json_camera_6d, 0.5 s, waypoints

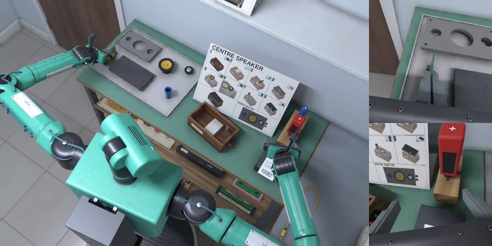R 393 82 1473, 17 -35 92, 97 20 -10, 110. L -384 -359 1829, 43 -25 87, 81 52 -26, 2. Base. Camera 1506, 1 -47 -88
{"right": {"position": [0.393, 0.082, 1.473], "rotation": [0.146, -0.917, -0.371, 0.975, 0.198, -0.104], "gripper": 0.110}, "left": {"position": [-0.384, -0.359, 1.829], "rotation": [0.388, -0.816, -0.428, 0.813, 0.522, -0.259], "gripper": 0.002}, "base": [0.000, 0.000, 0.000]}

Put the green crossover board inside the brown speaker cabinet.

{"right": {"position": [0.393, 0.082, 1.473], "rotation": [0.147, -0.917, -0.372, 0.975, 0.198, -0.103], "gripper": 0.110}, "left": {"position": [-0.376, -0.367, 1.799], "rotation": [0.388, -0.817, -0.427, 0.813, 0.521, -0.259], "gripper": 0.001}, "base": [0.000, 0.000, 0.000]}
